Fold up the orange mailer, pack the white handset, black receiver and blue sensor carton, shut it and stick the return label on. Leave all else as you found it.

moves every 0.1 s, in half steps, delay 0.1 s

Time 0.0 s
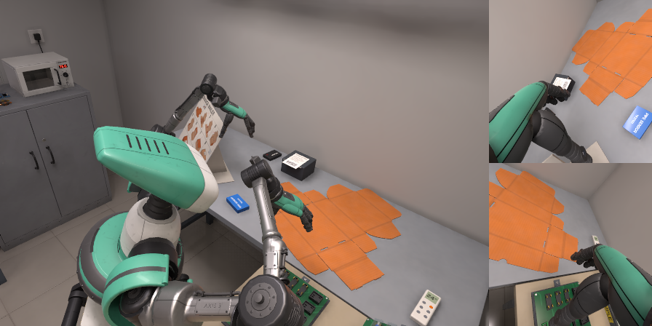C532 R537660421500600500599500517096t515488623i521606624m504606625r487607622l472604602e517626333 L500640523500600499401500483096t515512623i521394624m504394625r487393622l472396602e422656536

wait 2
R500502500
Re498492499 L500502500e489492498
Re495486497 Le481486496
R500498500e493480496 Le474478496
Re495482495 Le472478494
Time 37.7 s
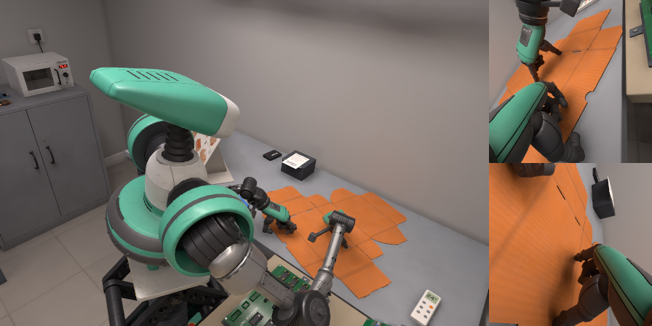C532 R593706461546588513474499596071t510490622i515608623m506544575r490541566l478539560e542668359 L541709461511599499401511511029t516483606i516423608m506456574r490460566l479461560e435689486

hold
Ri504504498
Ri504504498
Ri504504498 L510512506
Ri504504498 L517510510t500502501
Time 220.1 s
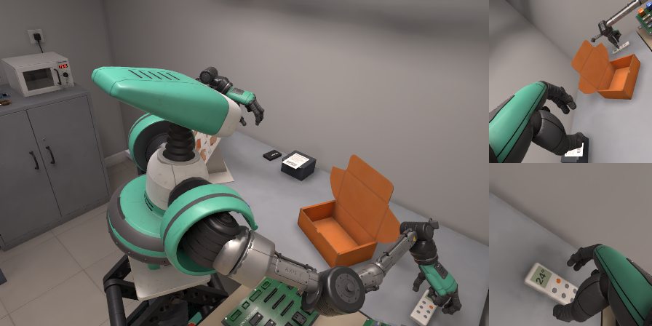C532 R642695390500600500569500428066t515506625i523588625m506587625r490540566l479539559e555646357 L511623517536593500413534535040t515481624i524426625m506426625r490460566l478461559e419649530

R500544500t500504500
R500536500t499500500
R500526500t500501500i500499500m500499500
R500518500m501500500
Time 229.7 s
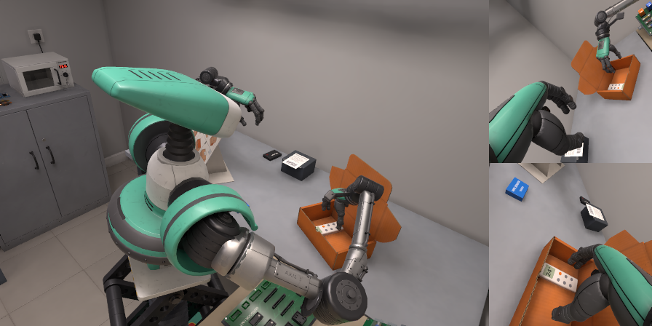C532 R580674445502600500479500598078t515500625i524593626m506594626r490540566l478539560e554646349 L511623517536593500413534535040t515481624i524426625m506426625r490460566l478461559e419649530

R504492368501530496500e444458365
R502492370501530496500
R503492382499526496500
R502494401499522496500
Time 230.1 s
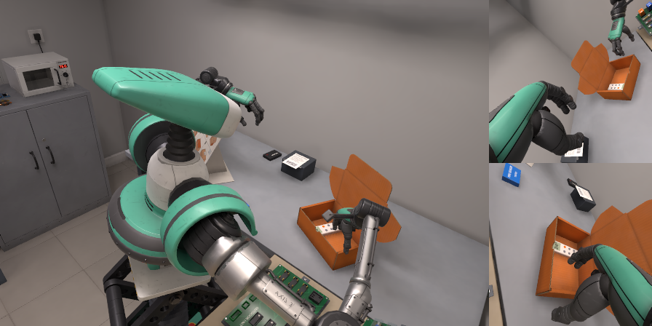C532 R581672420506600500500500600079t515500625i524594626m506594626r490540566l478539560e543638322 L512623517536593500413534535040t515481624i524426625m506426625r490460566l478461559e419649530

R503496425500516498500
R502496446500512498500
R501498471
hold
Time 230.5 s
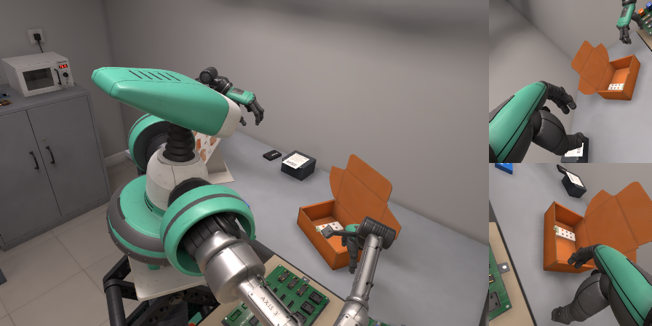C532 R581671403508600499512500599079t515500625i524594626m506594626r490540566l478539560e532627309 L511623517536593500413534535040t515481624i524426625m506426625r490460566l478461559e419649530

hold
hold
B499503504
B497511517
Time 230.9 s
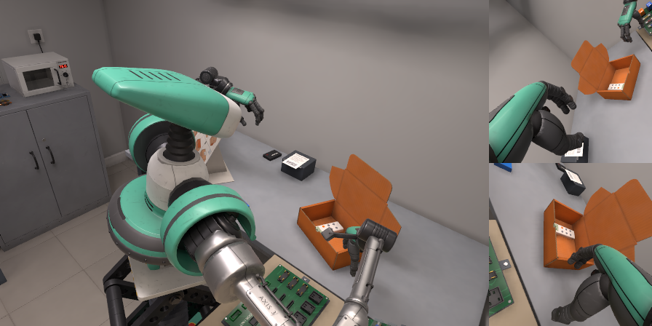C532 R581671402508600499513500599079t515500625i524594626m506594626r490540566l478539560e532626308 L511623517536593500413534535040t515481624i524426625m506426625r490460566l478461559e419649530

B493522536
B488532553
B485539564
B484542568
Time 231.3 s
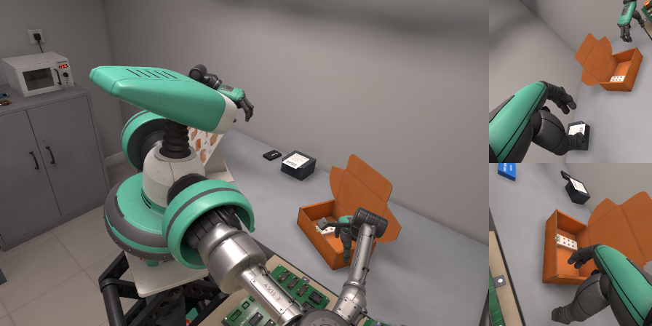C532 R577672418508600500505500600079t515500625i524594626m506594626r490540566l478539560e535626320 L498623526535593504410533528040t515481624i524426625m506426625r490460566l478461559e404649532

B486540565
B488533555
B492523540
B496512521
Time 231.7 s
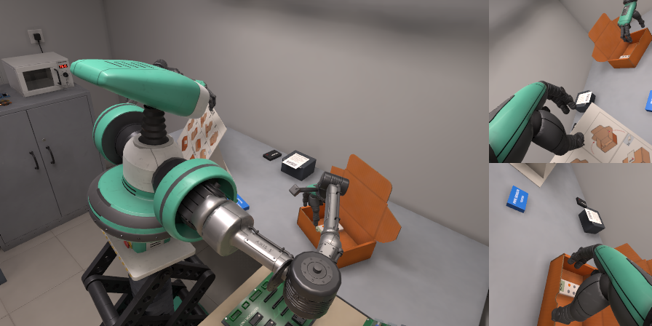C532 R560671451509600501487500599079t515500625i524594626m506594626r490540566l478539560e537626347 L463623545535593509407534511040t515481624i524426625m506426625r490460566l478461559e371649532

B500505512
B503505517
B506510532
B509517547
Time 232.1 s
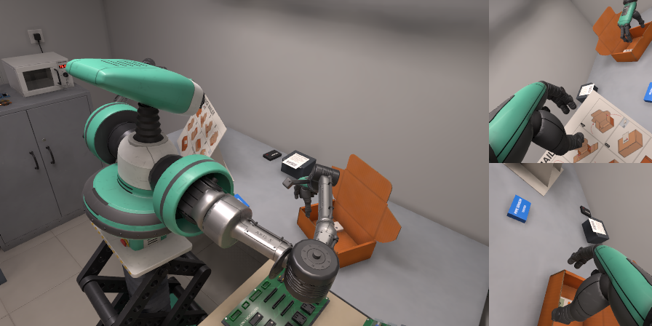C532 R557671459508600502482500598079t515500625i524594626m506594626r490540566l478539560e539626355 L455623547534593512406534506040t515481624i524426625m506426625r490460566l478461559e363649531

B511522560
B513526570
B513527577
B514527580
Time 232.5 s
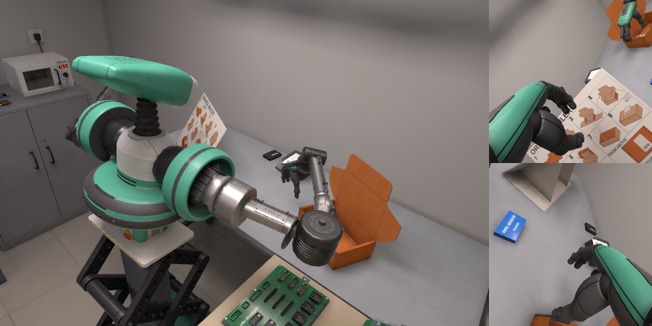C532 R548671487508600503467500594079t515500625i524594626m506594626r490540566l478539560e546626381 L433623558532593516406534492040t515481624i524426625m506426625r490460566l478461559e345649527

B513527579
B513526575
B511524568
B510520559
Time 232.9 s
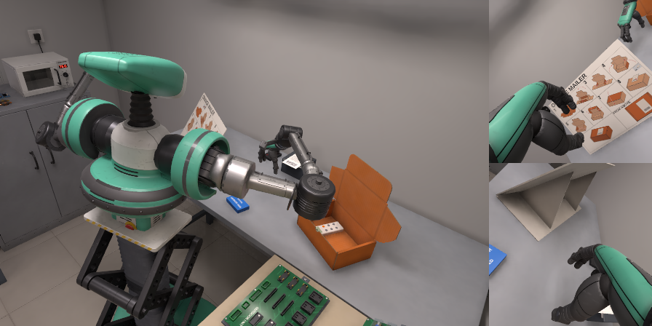C532 R529671522507600504447500585079t515500625i524594626m506594626r490540566l478539560e550626418 L402623567528593523410534472040t515481624i524426625m506426625r490460566l478461559e322649517

B508516546
B506511531
B503505515
hold
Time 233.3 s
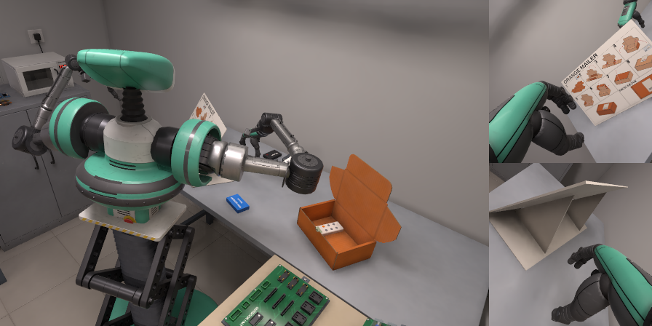C532 R513671541507600505436500577079t515500625i524594626m506594626r490540566l478539560e549626441 L381623568525593526415534460040t515481624i524426625m506426625r490460566l478461559e309649509

hold
hold
hold
hold
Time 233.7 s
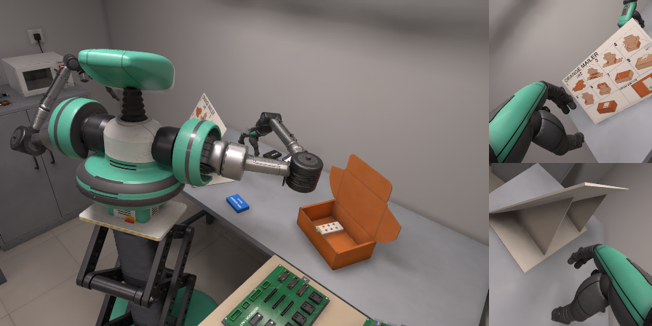C532 R513671542506600506435500576079t515500625i524594626m506594626r490540566l478539560e548626442 L380623568524593527415534459040t515481624i524426625m506426625r490460566l478461559e309649508

hold
hold
hold
R523510538506500492500
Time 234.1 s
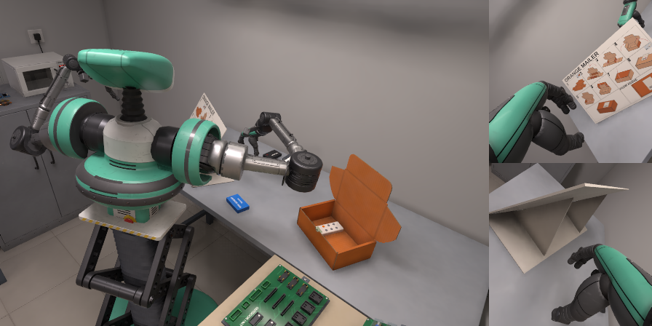C532 R512671542507600505435500576079t515500625i524594626m506594626r490540566l478539560e548626442 L380623568524593527415534459040t515481624i524426625m506426625r490460566l478461559e309649508

R542520576511500487500
R557526602514500482500
R559526603514500482500
R559526601516498482500
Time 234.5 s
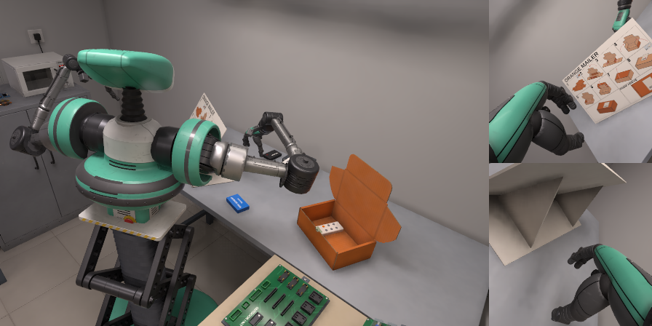C532 R519674554513598511435500576079t515500625i524594626m506594626r490540566l478539560e548634451 L380623568524593527415534459040t515481624i524426625m506426625r490460566l478461559e309649508

R556526600516498482500
R556524600518500479500
R559526601518500479500
R559530601518500479500
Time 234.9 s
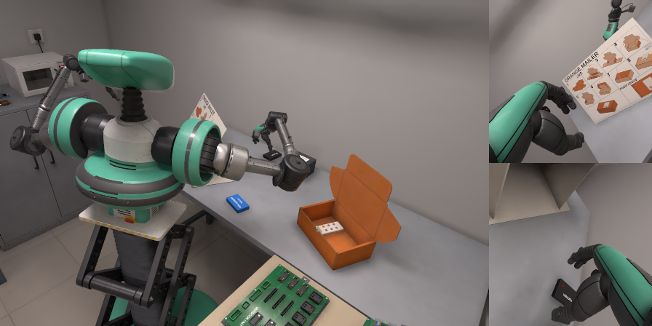C532 R531679574524595521435500576079t515500625i524594626m506594626r490540566l478539560e543642465 L380623568524593527415534459040t515481624i524426625m506426625r490460566l478461559e309649508

R555534596518500479500e468516573
R545542578514500482500e469514561
R534550556e472512546
R517552531505500495500
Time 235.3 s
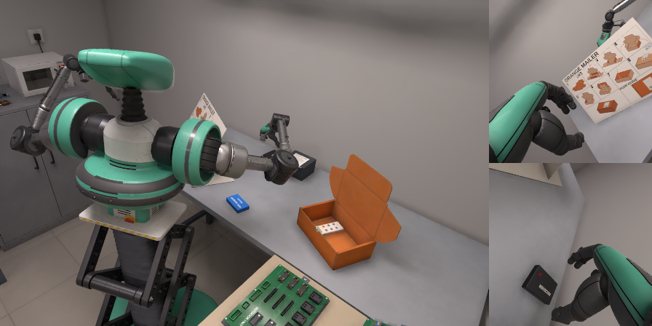C532 R542686594536588531434500575079t515500625i524594626m506594626r490540566l478539560e537646479 L380623568524593527415534459040t515481624i524426625m506426625r490460566l478461559e309649508

R509542512
R502526501
hold
hold
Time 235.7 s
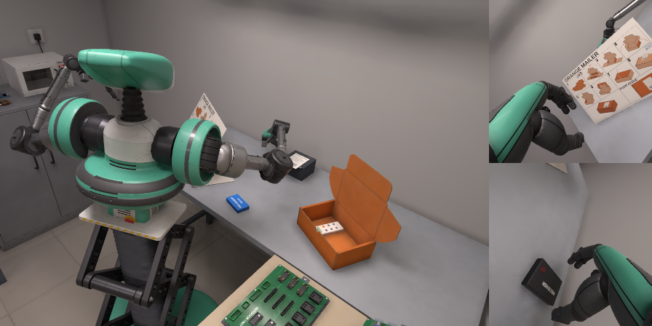C532 R545694598537587533434500575079t515500625i524594626m506594626r490540566l478539560e534649483 L380623568524593527415534459040t515481624i524426625m506426625r490460566l478461559e309649508

hold
R503520495500502500500t500501500i500499500m500498500
R504538493t500503500i500496500m500495500
R504546493500502500500
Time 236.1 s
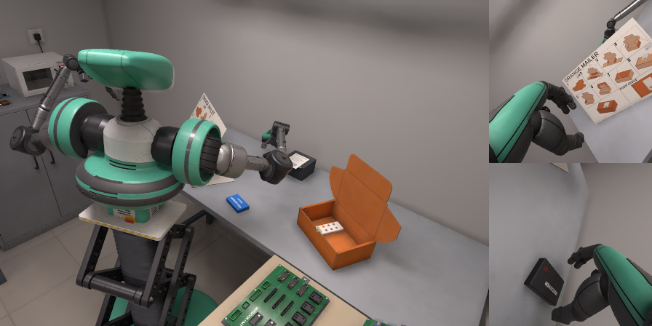C532 R545697597538587532435500576078t515500625i524593626m506594626r490540566l478539560e534649483 L380623568524593527415534459040t515481624i524426625m506426625r490460566l478461559e309649508

R501536498t500503500i500497500
R500530498t500501500i500501500
R500520500t500506500i500498500m500497499r500500498l501500498
R500510500t500499500i500501500m500499500r499500500l501500500
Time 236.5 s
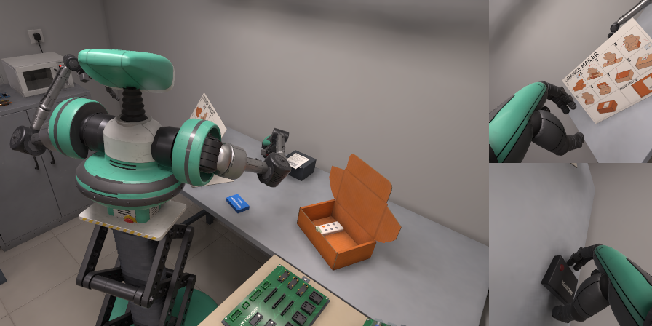C532 R545704596538587533435500576072t515503625i524591626m506590626r490540566l478539560e533652482 L380623568524593527415534459040t515481624i524426625m506426625r490460566l478461559e309649508

Rt500503500i500498500m500498500r500500499l500500499
Rt500499500i500499500m500501501r500500501l500500501
Rm500497500
Rt500503500i500496500m500495500
hold
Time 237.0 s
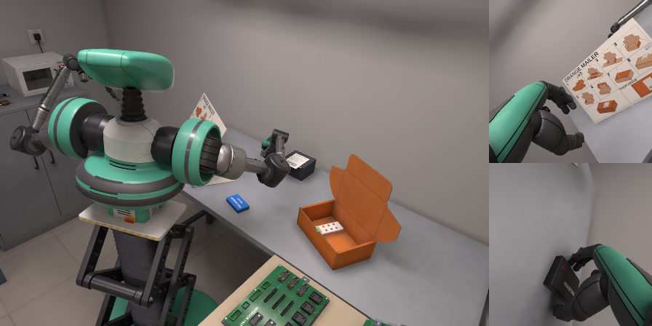C532 R545705597538587533435499576068t515505625i523590626m506587626r490540566l479539560e532652482 L380623568524593527415534459040t515481624i524426625m506426625r490460566l478461559e309649508

Rm500495500
Rt500503500i501496500m500495500
Rt500503500i501495500m500495500
Rm500495500
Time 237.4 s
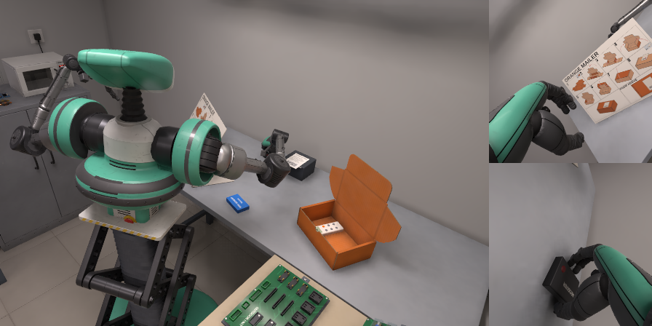C532 R545705597538587533435499576060t515509625i523588625m506581626r490540566l479539560e532652482 L380623568524593527415534459040t515481624i524426625m506426625r490460566l478461559e309649508

Rt500503500i500495500m500495500
Rt500503500i500495500m500495500
Rt499499500i500495500m501500500
Ri500495500
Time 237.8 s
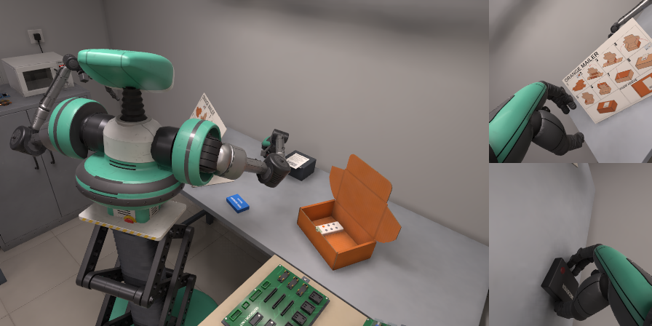C532 R545705597538587533435499576055t516510625i523584625m506577626r490540566l479539560e532652482 L380623568524593527415534459040t515481624i524426625m506426625r490460566l478461559e309649508

Ri501495500
Ri501495500
Rt500499500i501495500
Ri500495500
Ri500495500
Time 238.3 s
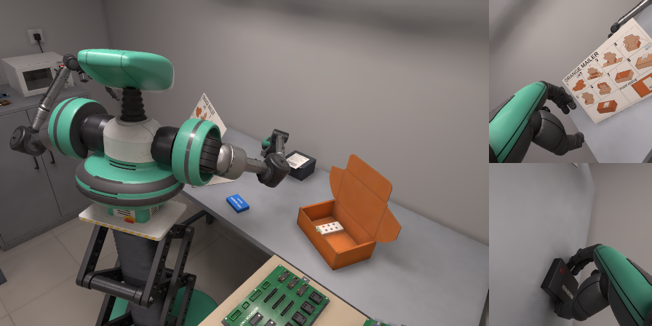C532 R545705597538587533435499576055t515509625i524580625m507578626r490540566l479539560e532652482 L380623568524593527415534459040t515481624i524426625m506426625r490460566l478461559e309649508

Ri500495500
Ri500495500
Ri500495500
Rt500499500i501495500
Ri501499500m499499500
Rt501505499i500498499m499497499r500500499l500500499
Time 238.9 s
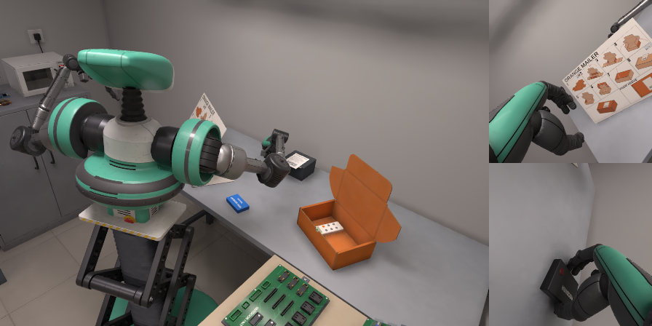C532 R545705597538587533435499576054t515507625i523575626m507578626r490540566l479539560e532652482 L380623568524593527415534459040t515481624i524426625m506426625r490460566l478461559e309649508

Rt501510499i500496499m499495498r500500497l500500497
Rt501512499i500494499m500494498l501500497
Rt500510500m500495499r500500497
Rt500511499i500491499m500493499r500500497l501501498
Rl501500498
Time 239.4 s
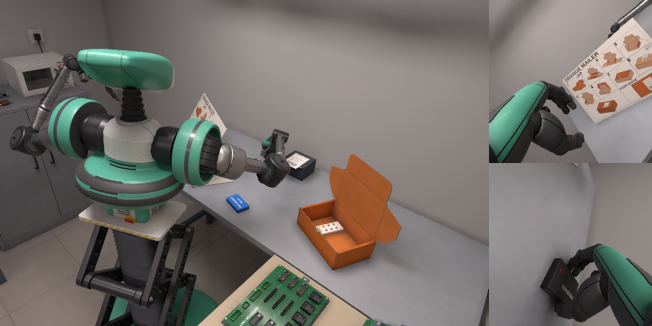C532 R545705597538587533435499576050t515510624i523575625m506575625r490540563l479539557e532652482 L380623568524593527415534459040t515481624i524426625m506426625r490460566l478461559e309649508

Rr500500497l500500498
Rt500512499r500500497l500500498
hold
R501498498r500501497l500501498
R501470498
R500436500
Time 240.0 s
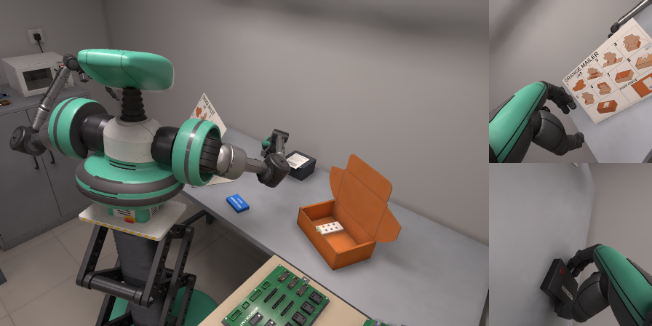C532 R545705596538587533435499576049t515510624i524574625m506574625r490540559l479540553e532652482 L380623568524593527415534459040t515481624i524426625m506426625r490460566l478461559e309649508

R500408502r499501499l500501498
R498412500
R500442498
R498476500m500495499r500502499
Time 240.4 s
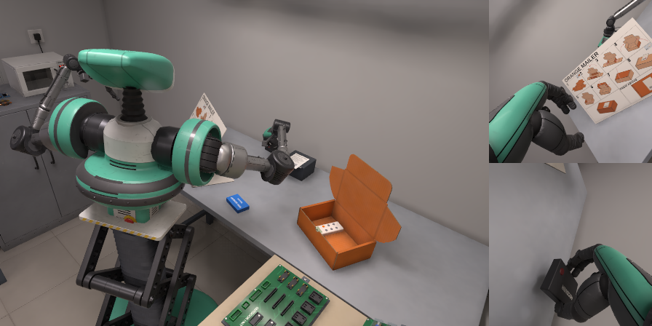C532 R545690596538586533435500576049t515510624i524574625m506574625r490541557l478541551e535648481 L380623568524593527415534459040t515481624i524426625m506426625r490460566l478461559e309649508

hold
hold
hold
R500520500t501514499i499492499m500494499
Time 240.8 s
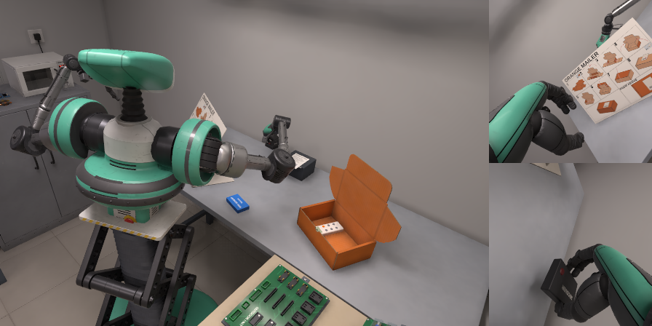C532 R545688596538587532435500576049t515510624i524574625m506574625r490543556l478541551e536647481 L380623568524593527415534459040t515481624i524426625m506426625r490460566l478461559e309649508

R500544500
R500560500
R500556500
R500550500
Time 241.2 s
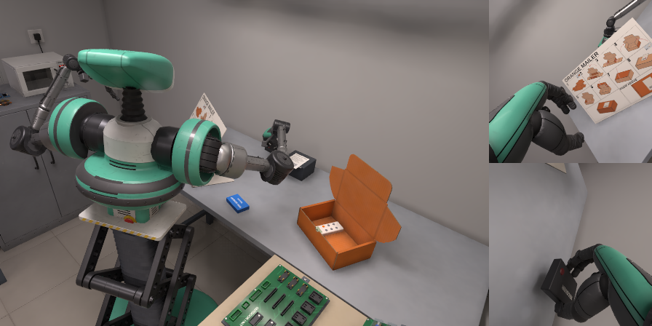C532 R545695596538587532435500576049t515510624i524574626m506574625r490543556l478541551e534649482 L380623568524593527415534459040t515481624i524426625m506426625r490460566l478461559e309649508

R500542498
R500532498
R501522498t501511500i499494499m500496499
R500512500t500504500i500498500m500499500
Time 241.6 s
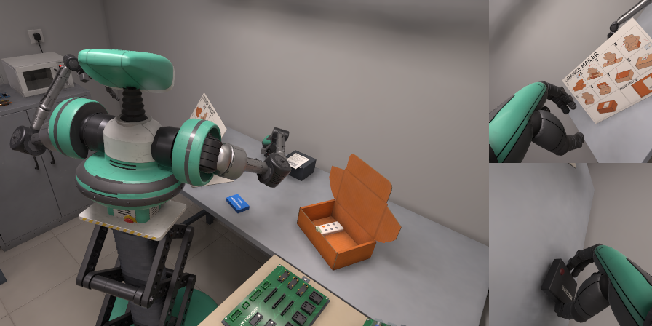C532 R545703596538587533435500576049t515510624i524574626m506574625r490543556l478541551e532652482 L380623568524593527415534459040t515481624i524426625m506426625r490460566l478461559e309649508

R498504500t500499500i500501500m500501500
Rt500499500i500502500m500502500
Rt500499500i500503500m500502500
Rt500498500i500504500m500503500
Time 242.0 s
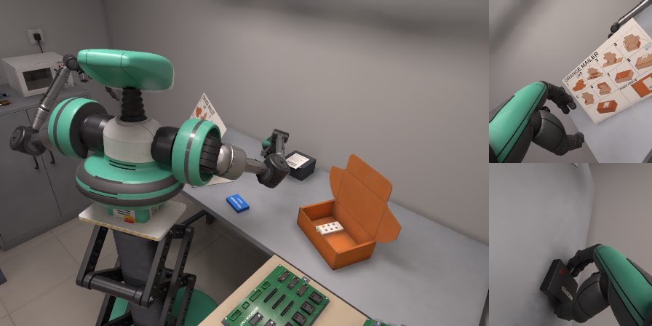C532 R545704596538586533435499576052t515507624i524574625m506575625r490543556l478541551e532653482 L380623568524593527415534459040t515481624i524426625m506426625r490460566l478461559e309649508

Rt500496500i501509500m500507500r500499501l500499501
R500502500t500493500i501516500m500511500r500499502l501497503
Rt500497500i501517500r500498506l500498505
Rt500501500i500514499r500499504
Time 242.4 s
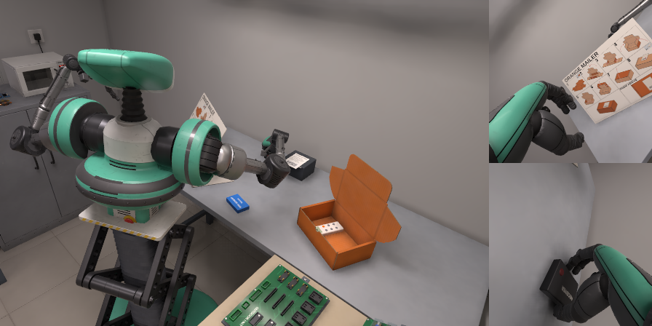C532 R545705596538586533435499576062t515504624i524581625m506582625r490542557l478540552e532653482 L380623568524593527415534459040t515481624i524426625m506426625r490460566l478461559e309649508

Rt500504500i500508499r500497504l500500503
Rt500504500r500498503l500501503
R500500500498500500500i500501500r500499503
R502502501495500505500i500498500r500500502l501500502
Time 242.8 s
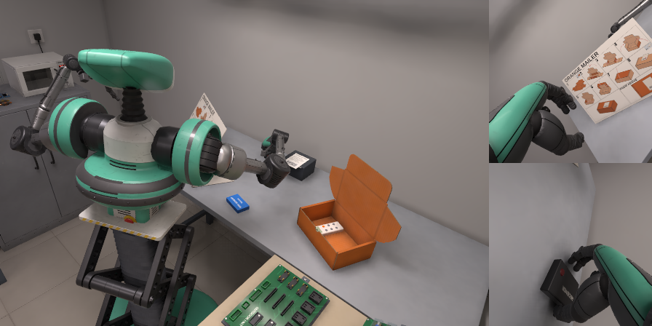C532 R545705596538587533435500576071t515505624i524594625m506587625r490539562l478539556e532653482 L380623568524593527415534459040t515481624i524426625m506426625r490460566l478461559e309649508

R503506503490500511500i500497500
R505508503487500513500i500495501r500501502l501500501
R504510501487500513500i501495501l500500501
R504510499490500511500i501494501
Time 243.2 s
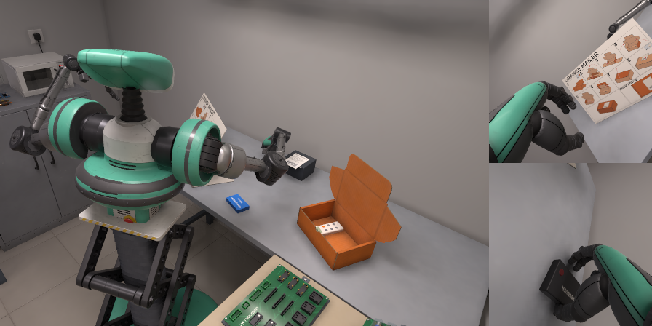C532 R545705597532590528435499576069t515506624i523593624m506587625r490539565l479539558e530652486 L380623568524593527415534459040t515481624i524426625m506426625r490460566l478461559e309649508

R504510499i501493501
Ri502492501
Rt500503500i501494501m500497500
Rt500505500i501494500m500495500
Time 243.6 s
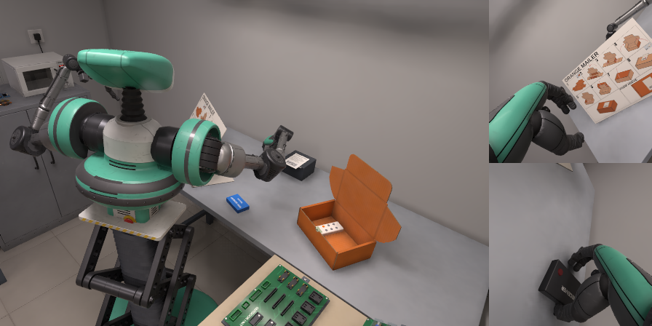C532 R545705597527593526435498576068t515506624i523592625m506587625r490540566l479539559e529651489 L380623568524593527415534459040t515481624i524426625m506426625r490460566l478461559e309649508

Rm500495500
Rt500505500m500495500
Rt501505500i501493500m500495500
Rm500495500
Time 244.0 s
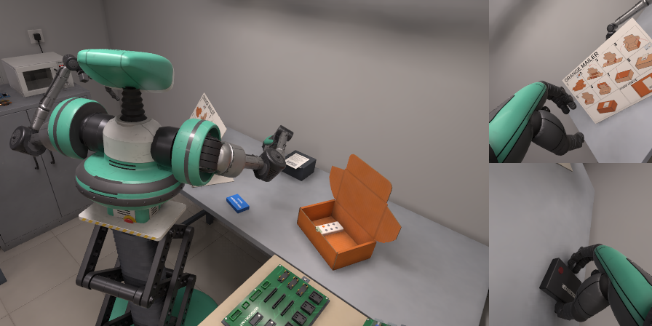C532 R545705597527593526435498576061t514510624i523591625m506582625r490540566l478539559e529651489 L380623568524593527415534459040t515481624i524426625m506426625r490460566l478461559e309649508

Rt501504500i501493501m500495500
Rt500499500i501493501m500500499
Rm500501500
Ri501494500
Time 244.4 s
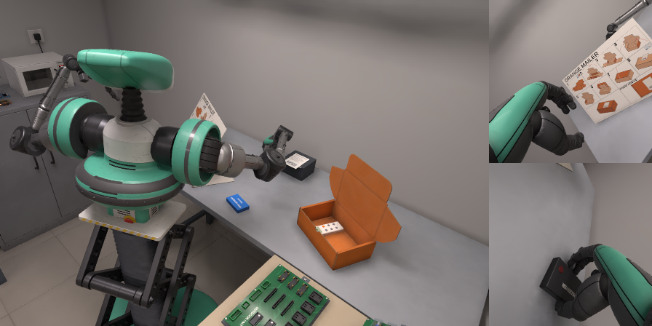C532 R545705597527593526435498576058t515511624i523589625m506579625r490540566l478539559e529651489 L380623568524593527415534459040t515481624i524426625m506426625r490460566l478461559e309649508

hold
hold
Ri501494500
hold
Ri501493501
hold
hold
Ri501495500
hold
hold
hold
hold
Ri501494500
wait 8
Rt500503500i501498500m500498499
Rt501509500i500495501m500495499r500500498l500500499
Rt501514499i500492500m500493498r500500497l501500497
